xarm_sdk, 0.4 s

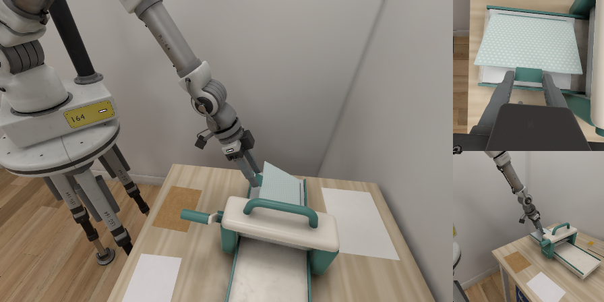R 506 383 122, 36 30 -88, 64 -77 0, 40. Camera 781 88 550, -61 45 -65, 60 80 -1
arm.set_servo_cartesian([505.8, 383.3, 121.9, -179.9, -28.1, 39.9])
arm.set_gripper_position(421)

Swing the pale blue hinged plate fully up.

arm.set_servo_cartesian([550.7, 420.1, 178.3, -180.1, -27.2, 39.9])
arm.set_gripper_position(357)
